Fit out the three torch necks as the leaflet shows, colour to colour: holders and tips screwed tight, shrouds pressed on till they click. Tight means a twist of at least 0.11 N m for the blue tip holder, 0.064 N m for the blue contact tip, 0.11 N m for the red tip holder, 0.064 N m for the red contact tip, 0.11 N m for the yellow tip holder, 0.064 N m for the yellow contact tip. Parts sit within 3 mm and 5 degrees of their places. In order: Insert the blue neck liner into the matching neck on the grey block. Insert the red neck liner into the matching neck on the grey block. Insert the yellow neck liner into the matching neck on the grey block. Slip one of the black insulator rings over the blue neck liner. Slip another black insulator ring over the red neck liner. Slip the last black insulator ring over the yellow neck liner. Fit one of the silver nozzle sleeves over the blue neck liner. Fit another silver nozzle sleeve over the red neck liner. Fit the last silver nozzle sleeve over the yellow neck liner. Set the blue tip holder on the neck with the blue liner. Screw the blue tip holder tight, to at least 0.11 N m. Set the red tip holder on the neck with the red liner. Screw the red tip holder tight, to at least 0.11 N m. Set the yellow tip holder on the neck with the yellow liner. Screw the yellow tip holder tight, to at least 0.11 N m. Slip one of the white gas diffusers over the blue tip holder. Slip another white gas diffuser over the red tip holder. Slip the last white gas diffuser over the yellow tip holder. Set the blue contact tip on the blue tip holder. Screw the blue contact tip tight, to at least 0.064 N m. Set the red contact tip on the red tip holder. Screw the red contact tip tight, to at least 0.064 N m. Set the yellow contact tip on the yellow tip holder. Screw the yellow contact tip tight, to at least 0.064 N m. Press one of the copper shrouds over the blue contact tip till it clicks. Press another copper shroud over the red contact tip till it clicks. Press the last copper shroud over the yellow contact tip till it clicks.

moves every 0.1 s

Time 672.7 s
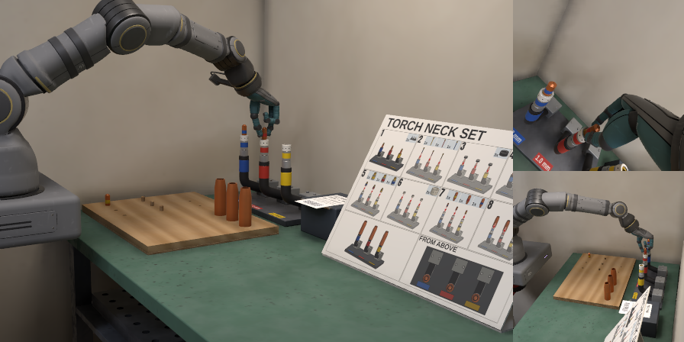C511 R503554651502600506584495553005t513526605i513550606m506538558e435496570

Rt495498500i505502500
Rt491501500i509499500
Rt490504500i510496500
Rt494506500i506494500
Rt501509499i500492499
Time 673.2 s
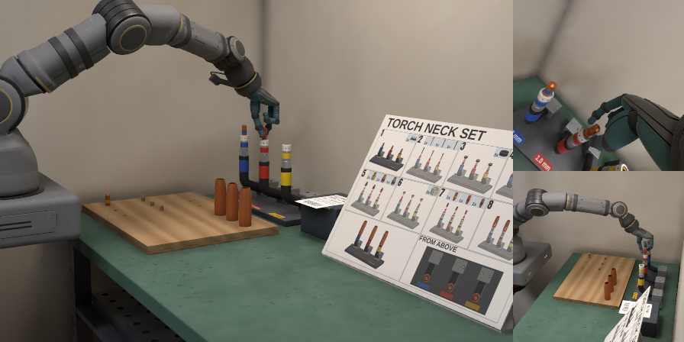C511 R503554651502600506584495553003t504527604i523548605m506538558e435496570

Rt507511498i495489497
Rt510512498i494487496
Rt510507499i496492497
hold
Rt509507498i496492496
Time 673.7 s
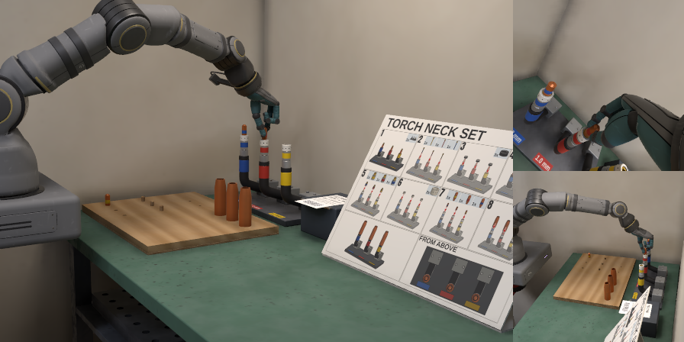C511 R503554651502600506584495553000t507531604i520544605m506538558e435496570

Rt509508497
Rt509509497
R500500499t509511496i497490495
Rt509511496
Rt509512496
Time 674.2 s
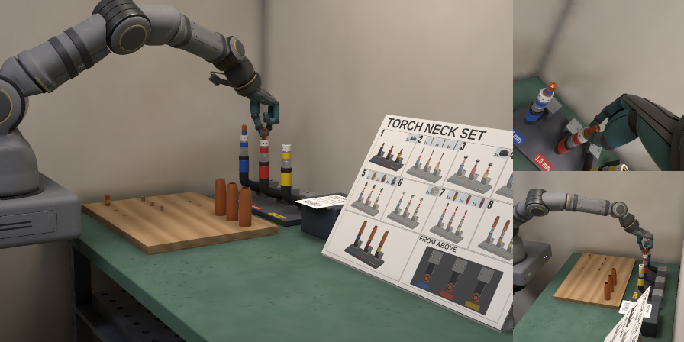C511 R503554651502600506584495553001t509529604i515547605m506538558e435496570

Ri500489496
Rt503498500i499502500
Rt502496500i500505500
Rt500495500
Rt497497500i504503500
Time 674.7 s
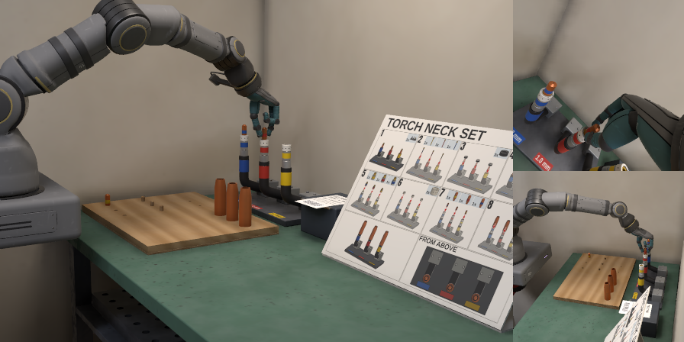C511 R503554651502600506584495553005t514526605i513550605m506538558e435495570

Rt492500500i507500500
Rt489504500i509496500
Rt491506500i507494500
Rt498507499i503493499
Rt505510498i497490497
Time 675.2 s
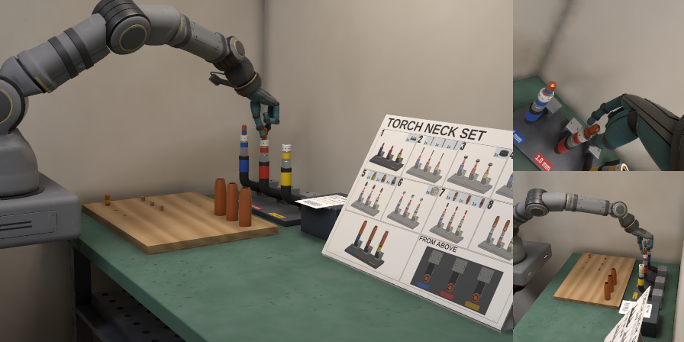C511 R503554651502600506584495553003t503527605i523548606m506538558e435495570

Rt510512497i494488496
Rt510507499i495491497
Ri496492498
Ri497492497
Rt509508497i497492496
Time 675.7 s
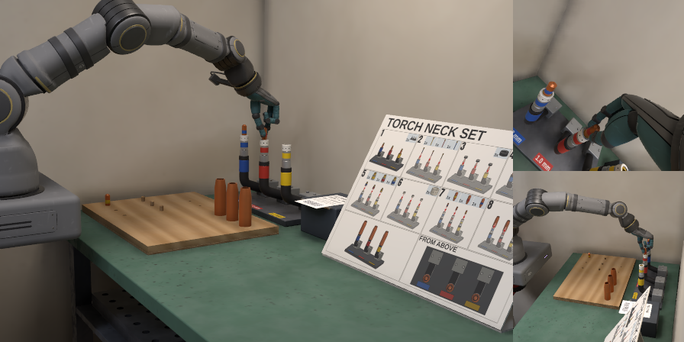C511 R503554651502600506584495553000t506531604i519545606m506538558e435495570

Rt509509496i497491495
Rt510510496
hold
Rt509512496i499489496
hold
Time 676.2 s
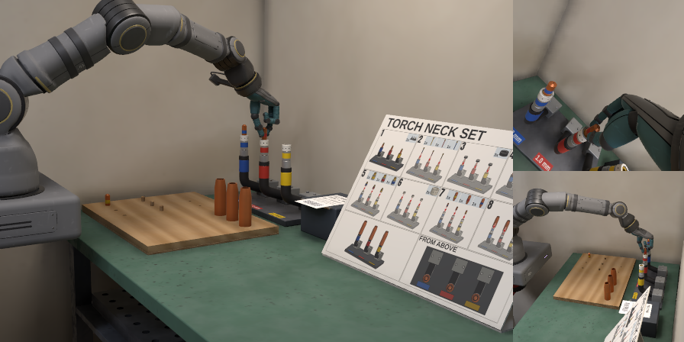C511 R503554651502600506584495553001t510529604i516547605m506538558e435496570

Rt503499500i498501500
R500500500t502496500i498503500
Rt501495500i498504500
Rt498497500i501503500
Rt494499500i506501500
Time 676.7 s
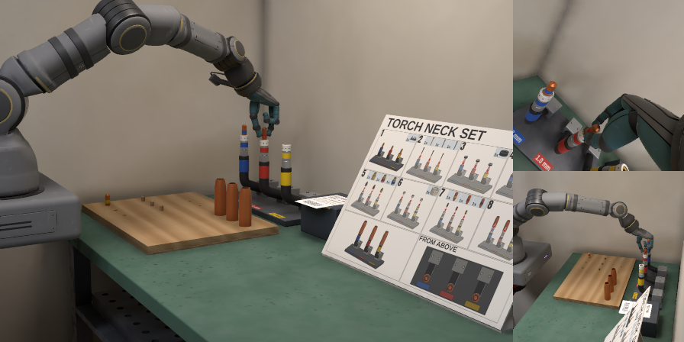C511 R503555651502600506584495553007t514524604i513551606m506538558e435496570

Rt490503500i510498500
Rt490505500i510496500
Rt495506499i505494499
Rt502509499i498491498
Rt508511498i494488496
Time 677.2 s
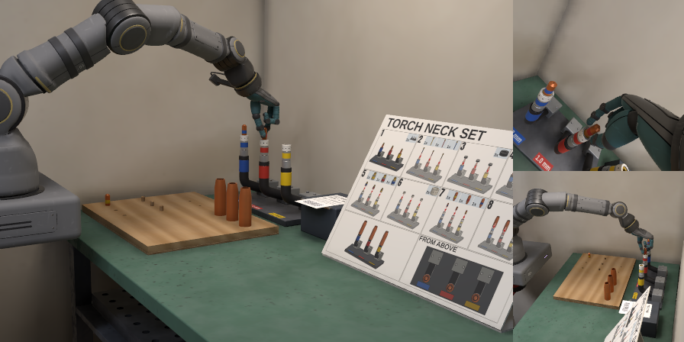C511 R503555651502600506584495553000t504530604i523546605m506538558e435496570

Rt509511498i494488496
Rt510507499i496492497
Ri497493497
Rt510508498
Rt510509497i497491496
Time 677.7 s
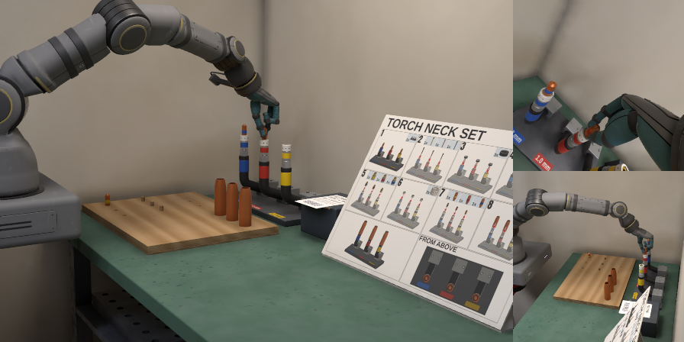C511 R503554651502600506584495553000t506531605i520545605m506538558e435496570

hold
Rt510510496i497490495
Rt509511496
Ri498489495
hold
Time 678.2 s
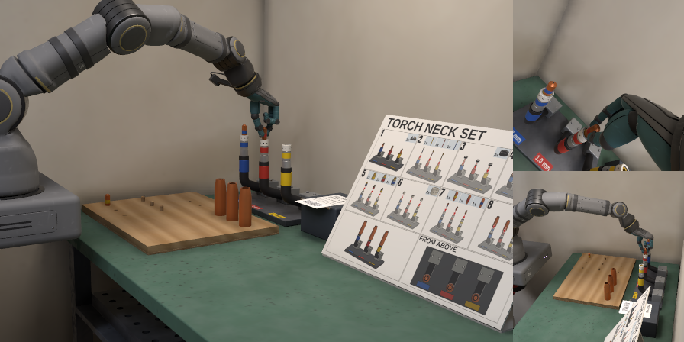C511 R503555651502600506584495553001t510529604i516547605m506538558e435496570

Rt504498500i498503500
Rt503495500i499505500
Rt500496500i500505500
Rt496498500i504502500
Rt491501500i508499500
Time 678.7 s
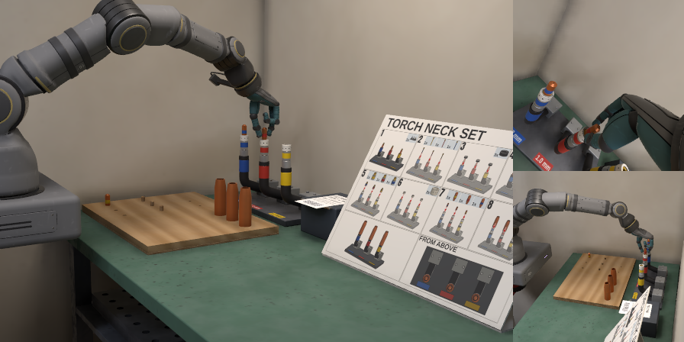C511 R503555651502600506584495553008t513524605i513551605m506538558e435496570

Rt490504500i510496500
Rt493506500i507495500
Rt499508499i501493499
Rt506511498i496489497
Rt509512498i494487496
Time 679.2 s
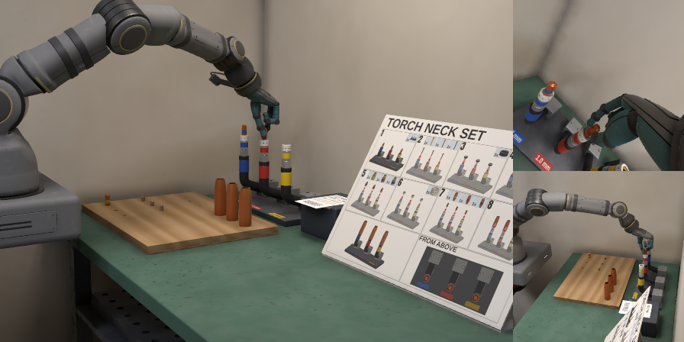C511 R503555651502600506584495553000t504530604i523546605m506538558e435496570

Rt510507499i496492498
hold
Rt510507498i497492496
Rt510508497
Rt510509496i497491495
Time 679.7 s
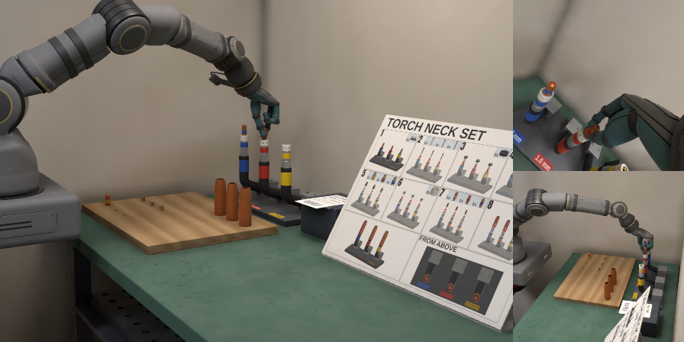C511 R503554651502600506584495553000t507530605i520545606m506538558e435496570

Ri497490495
Rt509511496i496490495
Rt509511496
Ri499489496
Rt504499500i499501500
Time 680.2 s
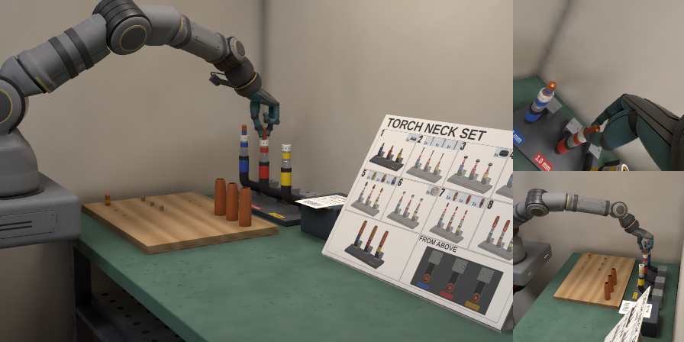C511 R503555651502600506584495553002t511528604i513547605m506538558e435496570

Rt502496500i499504500
Rt501495500i499505500
Rt498497500i503503500
Rt493500500i507501500
Rt490503500i510497500
